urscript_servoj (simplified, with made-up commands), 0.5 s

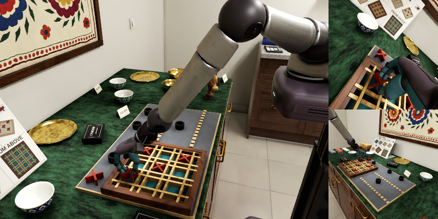R joints -51 75 -26 83 28 -3 20, 586 276 73, 0 0 -100, 100 1 0, 18, tips 15 29 124, 24 62 125, 7 61 125, -10 42 56, -22 41 51. Torso joints 886. Base. Camera 256 861 643, 28 -84 -46, -95 -32 -1
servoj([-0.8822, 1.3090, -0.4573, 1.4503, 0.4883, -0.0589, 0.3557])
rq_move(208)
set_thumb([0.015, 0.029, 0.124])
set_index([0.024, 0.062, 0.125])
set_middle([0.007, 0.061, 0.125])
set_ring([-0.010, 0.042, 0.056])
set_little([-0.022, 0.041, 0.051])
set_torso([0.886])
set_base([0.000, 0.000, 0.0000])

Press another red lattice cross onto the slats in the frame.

servoj([-0.8782, 1.3700, -0.4529, 1.4084, 0.5005, -0.0740, 0.3661])
rq_move(247)
set_thumb([0.017, 0.048, 0.118])
set_index([0.023, 0.054, 0.122])
set_middle([0.006, 0.051, 0.121])
set_little([-0.021, 0.041, 0.051])
set_base([0.000, 0.000, 0.0003])
